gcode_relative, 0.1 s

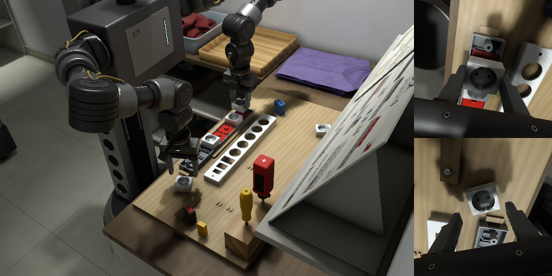R 410 -251 840, -1 0 -100, -93 -36 0, 66. L 399 124 858, 0 0 -100, 100 -5 0, 49. Base. Camera 971 -884 1659, -45 62 -64, 84 54 -7

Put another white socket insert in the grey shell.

T1 G91 G1 X0.3 Y-0.7 Z-0.8
T2 G91 G1 X0.0 Y0.0 Z0.0 A0.0 B0.0 C0.0 S39.4
